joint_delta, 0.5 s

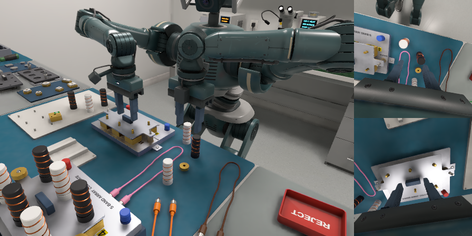R joints 109 21 -98 100 -72 87 -103, 415 -36 72, -1 0 -100, 0 -100 0, 54. L joints 126 46 -109 119 -66 85 67, 373 171 100, 0 0 -100, -1 100 0, 50. Torso joints 272. Base. Camera 823 506 430, -67 -56 -49, -65 76 3

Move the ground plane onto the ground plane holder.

R486501490509483482506500 L501500501499501501500500 B500500500
